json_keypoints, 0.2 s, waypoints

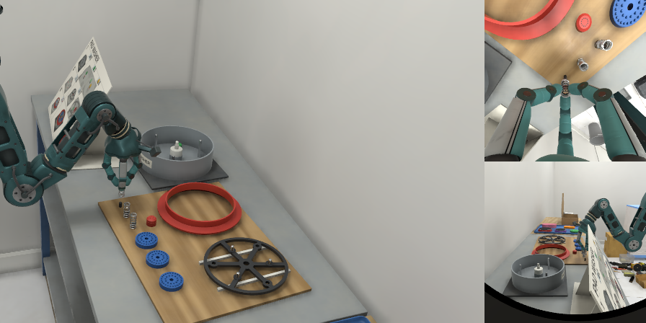R 411 18 87, 0 0 -100, -95 -32 0, 11, tips 0 -14 152, 13 7 152, -10 6 152. Base. Camera 75 -1301 945, 40 78 -49, 91 -39 13
{"arm": {"points": [411.2, 17.9, 207.0, 425.4, 22.7, 87.0, 396.5, 12.8, 87.0], "thumb": [0.0, -14.5, 152.0], "index": [13.0, 7.5, 152.0], "middle": [-9.9, 5.7, 152.0]}, "base": [0.0, 0.0, 0.000]}

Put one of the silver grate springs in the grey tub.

{"arm": {"points": [418.3, 19.1, 240.1, 429.9, 22.3, 120.3, 411.1, 15.5, 120.0], "thumb": [0.0, -4.5, 147.0], "index": [0.0, 0.5, 145.1], "middle": [3.6, -1.4, 144.1]}, "base": [0.1, 0.0, 0.000]}
